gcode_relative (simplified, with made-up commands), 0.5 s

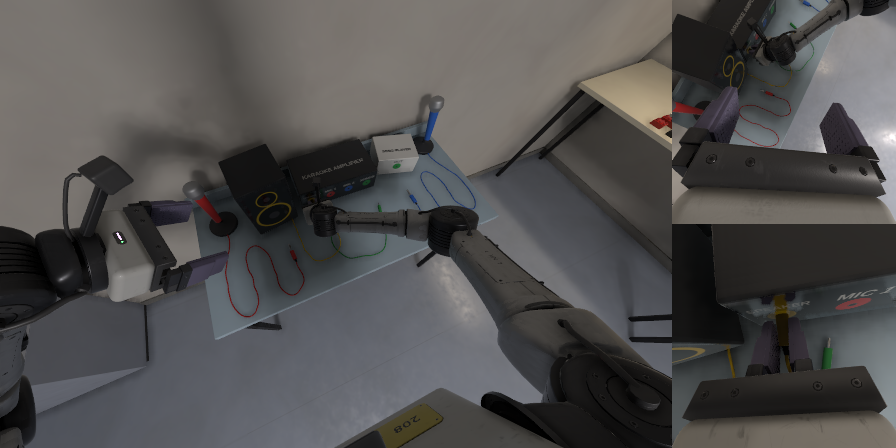R 628 -115 54, 75 -2 -66, -3 -100 1, 13. L 413 111 442, 27 -69 -67, -95 -31 -6, 94. Camera 217 -24 743, 41 -17 -90, -39 -92 0

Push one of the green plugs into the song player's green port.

T1 G91 G1 X-0.9 Y-0.3 Z0.2 A0.0 B0.0 C0.0 S34.5
T2 G91 G1 X0.0 Y-0.2 Z0.0
